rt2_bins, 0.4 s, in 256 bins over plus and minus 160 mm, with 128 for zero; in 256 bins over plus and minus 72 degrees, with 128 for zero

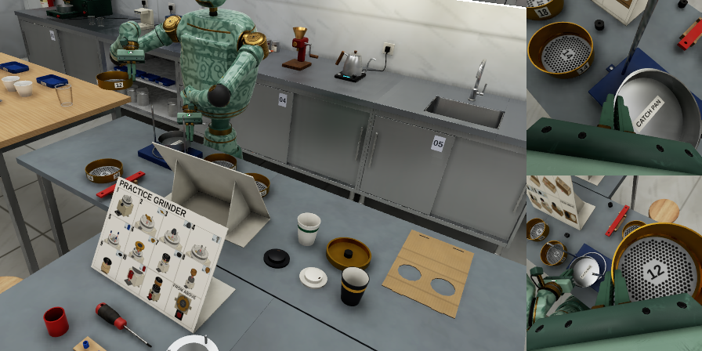R 425 -152 346, 39 37 -84, 70 -71 1, 4. L 322 75 84, 47 38 -80, 56 -83 -6, 4. Base. Camera 1579 1250 939, -73 -44 -52, -55 84 5

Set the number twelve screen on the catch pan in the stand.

0 128 128 128 128 128 128 255 136 129 125 128 128 128 255 128 128 128
